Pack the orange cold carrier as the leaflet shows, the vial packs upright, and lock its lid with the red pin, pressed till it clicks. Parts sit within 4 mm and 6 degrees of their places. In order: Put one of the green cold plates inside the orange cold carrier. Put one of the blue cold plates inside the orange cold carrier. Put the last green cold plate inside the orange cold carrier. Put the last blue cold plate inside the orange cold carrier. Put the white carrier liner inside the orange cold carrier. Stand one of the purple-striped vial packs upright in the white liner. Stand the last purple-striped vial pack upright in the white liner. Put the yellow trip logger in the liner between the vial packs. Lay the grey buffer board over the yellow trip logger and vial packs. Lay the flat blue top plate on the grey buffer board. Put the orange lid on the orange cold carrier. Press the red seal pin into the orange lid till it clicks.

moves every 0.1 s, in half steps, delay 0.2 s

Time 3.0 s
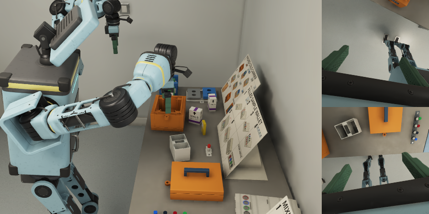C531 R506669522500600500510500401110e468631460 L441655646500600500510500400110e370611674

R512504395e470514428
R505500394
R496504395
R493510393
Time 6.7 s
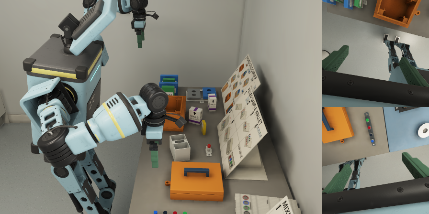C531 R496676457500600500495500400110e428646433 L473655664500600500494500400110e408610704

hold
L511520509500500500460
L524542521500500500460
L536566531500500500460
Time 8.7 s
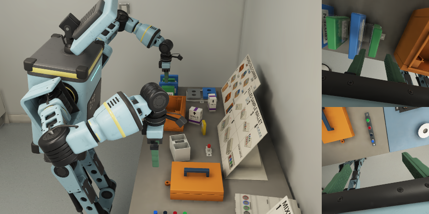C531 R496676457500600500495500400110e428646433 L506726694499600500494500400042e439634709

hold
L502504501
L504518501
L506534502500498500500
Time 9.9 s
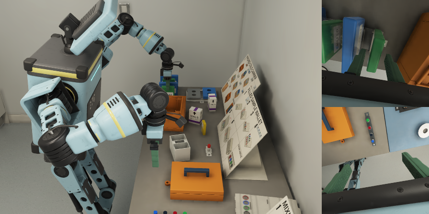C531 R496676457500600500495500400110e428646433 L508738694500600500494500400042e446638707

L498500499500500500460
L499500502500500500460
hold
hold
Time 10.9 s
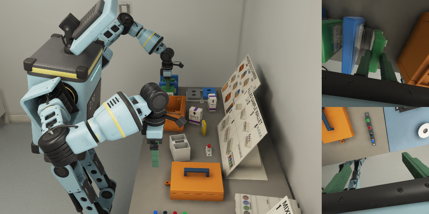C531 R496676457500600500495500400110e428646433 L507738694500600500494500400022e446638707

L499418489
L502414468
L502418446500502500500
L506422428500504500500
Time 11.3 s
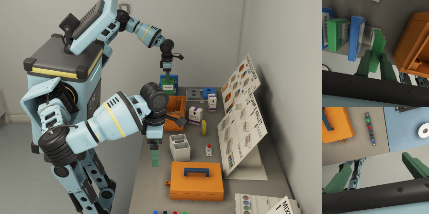C531 R496676457500600500495500400110e428646433 L508722692500600500494500400021e441634708

L505428420500504500500e515448468
L503434413
L504442408500504500500
L506470405
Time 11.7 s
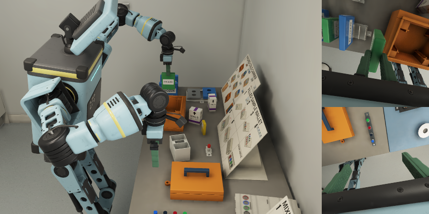C531 R496676457500600500495500400110e428646433 L509706677500600500492500400021e441625704

L506500405500504500500
L506516425
L503516451497502500500
L500510477497502500500
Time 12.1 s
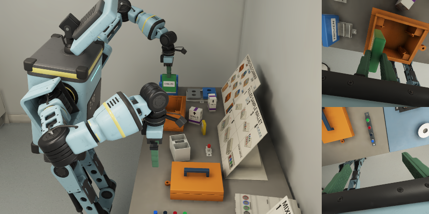C531 R496676457500600500495500400110e428647433 L510702657500600501489501401021e448616695

hold
hold
hold
L505504517
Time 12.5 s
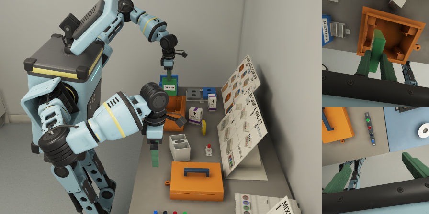C531 R496676457500600500495500400110e428647433 L510704653500600500488500401021e452616692

L506508531
L506514535497500500500
L505518527
L502522514
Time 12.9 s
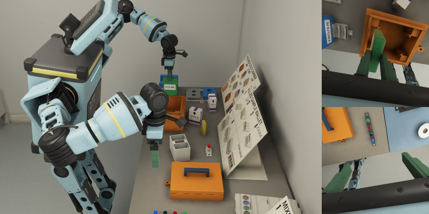C531 R496676457500600500495500400110e428647433 L511705657500600500488500401021e451617693

L500526503
L501528498
L501530498
L500534500
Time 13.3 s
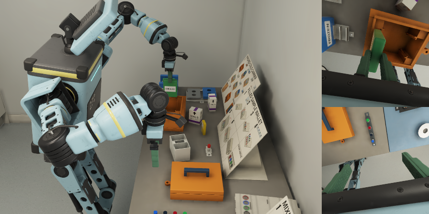C531 R496676457500600500495500400110e428647433 L511710659500600499488499401021e451620695

L500542500
L500556500
L500566500
L500564500
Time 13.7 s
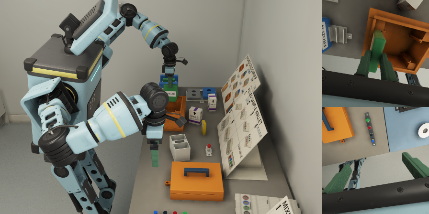C531 R496676457500600500495500400110e428647433 L511719659500600499488499401021e454623695

L500554500
L500540500
L500526500
L500512500
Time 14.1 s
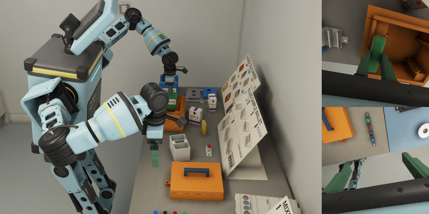C531 R496676457500600500495500400110e428647433 L511732659500600499488499401021e460628693

hold
hold
hold
L502500501
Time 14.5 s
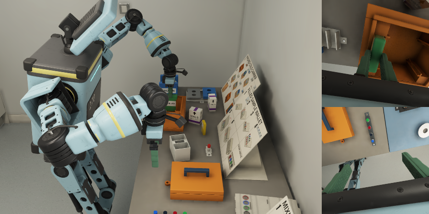C531 R496676457500600500495500400110e428647433 L511733659500600499488499401022e461629692

hold
hold
hold
hold
hold
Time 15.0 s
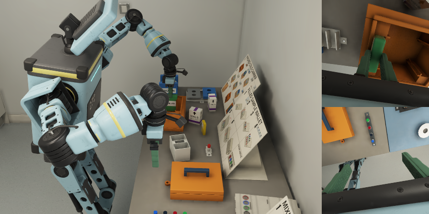C531 R496676457500600500495500400110e428647433 L511733660500600499488498401021e461629693

hold
hold
L500500500500500500511
hold
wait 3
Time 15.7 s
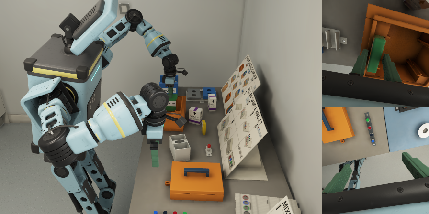C531 R496676457500600500495500400110e428647433 L511733660500600498488498401032e461629693

L500490500
L498474499
L497456510
L493444528500500500510
L491450554500498500500
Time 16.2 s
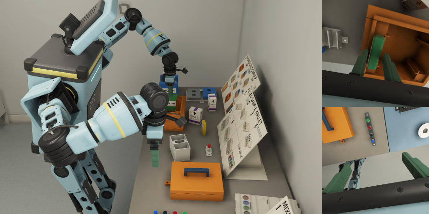C531 R496676457500600500495500400110e428647433 L511730660500600499488499401032e460628693

L488468580
L486488598502496501500
L486496601
L487502600503498500500
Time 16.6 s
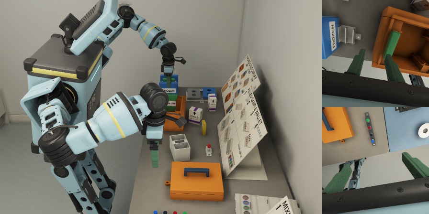C531 R496676457500600500495500400110e428647433 L509721673500600498489498401042e450627700

L487506600503496500500
L487512597
L488516590
L490516574503498500500
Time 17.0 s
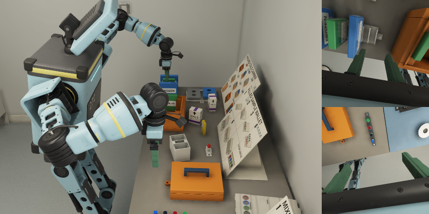C531 R496676457500600500495500400110e428647433 L506721694500600499492499400042e439633709

L493512551
L496506528
L499502512
hold
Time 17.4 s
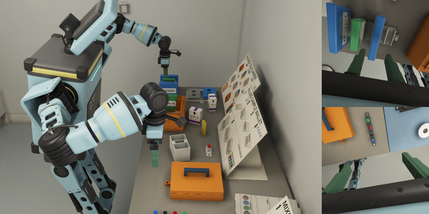C531 R496676457500600500495500400110e428647433 L505724708500600500493500400042e434639713

hold
L501504498
L500522497
L501540496500498500500
L501550496
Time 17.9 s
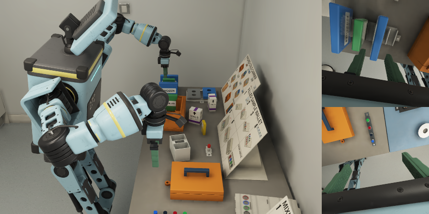C531 R496676457500600500495500400110e428647433 L504725708500600500493500400042e434639713

L502550497
L501544498
L500534500
L500518500
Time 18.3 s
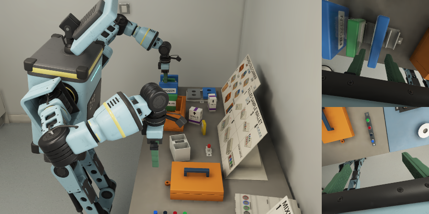C531 R496676457500600500495500400110e428647433 L505734708500600500494500400042e438641712

hold
hold
L500500500500500500460
L500500500499500502460
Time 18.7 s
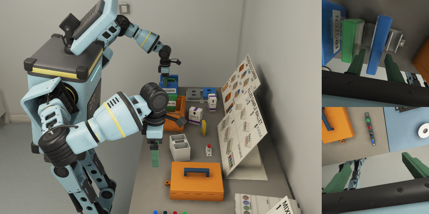C531 R496676457500600500495500400110e428647433 L505739708500600500494501400042e439642711

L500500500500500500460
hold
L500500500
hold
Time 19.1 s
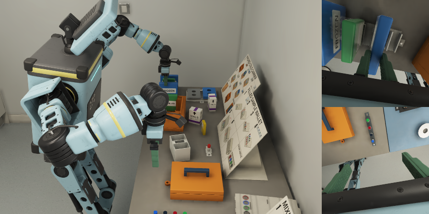C531 R496676457500600500495500400110e428647433 L504739708500600500494500400022e440642711

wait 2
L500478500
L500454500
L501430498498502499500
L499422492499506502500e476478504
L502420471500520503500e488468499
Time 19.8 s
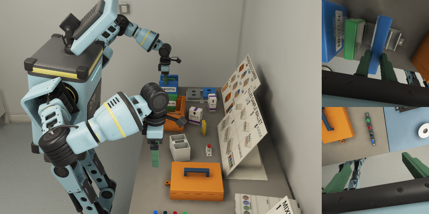C531 R497676457500600500495500400110e428647433 L505734708501600500494500400022e437641712

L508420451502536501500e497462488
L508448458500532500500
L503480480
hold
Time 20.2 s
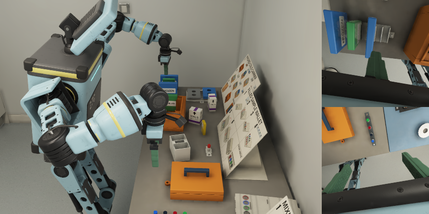C531 R496676457500600500495500400110e428647433 L506717702500600500479500402000e434635712

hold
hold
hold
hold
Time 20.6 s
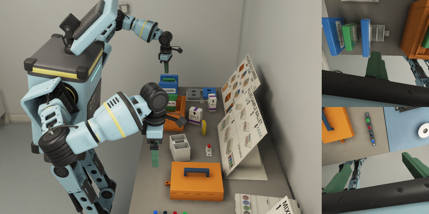C531 R496676457500600500495500400110e428647433 L506715699500600500473500404000e434634711

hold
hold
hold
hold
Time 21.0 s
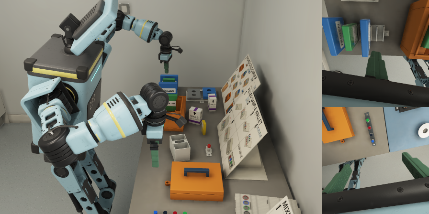C531 R496676457500600500495500400110e428647433 L506715699500600500473500404000e434634711

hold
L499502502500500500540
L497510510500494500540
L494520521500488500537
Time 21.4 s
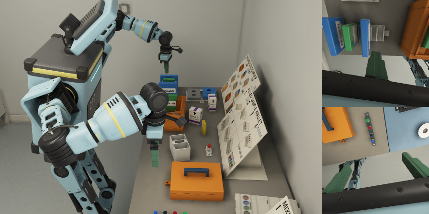C531 R496676457500600500495500400110e428647433 L506715699500600500473500404000e434634711

L491534531500480500500
L490542535500478500500
L491538531500480500500
L494528523500486500500
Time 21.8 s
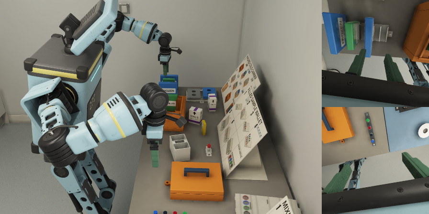C531 R496676457500600500495500400110e428647433 L505719703500600500481500402042e433636712

L496516512
L499506504500498500500
hold
hold
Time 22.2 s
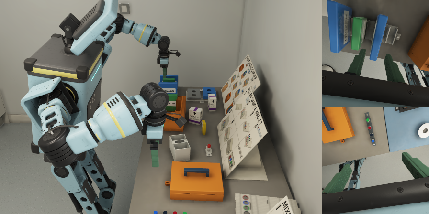C531 R496676457500600500495500400110e428647433 L503725708500600500492500400042e433639713

L502518497
L504538495
L502550497502498501500
L502548497
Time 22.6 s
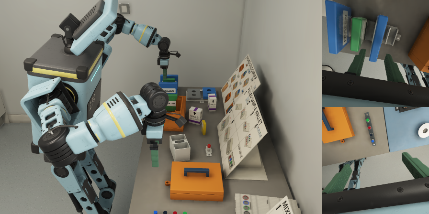C531 R496676457500600500495500400110e428647433 L504728708500600500492500400042e433640713

L501542498
L501530498
L501516498
L500506500
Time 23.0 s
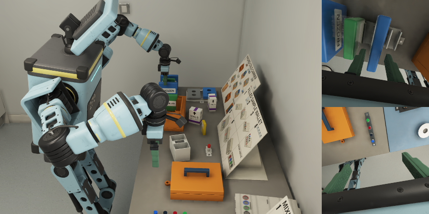C531 R496676457500600500495500400110e428647433 L504737708499600500493500400042e438642712

hold
L500500500500500500460
L500500500500500500460
L500500500500500500464
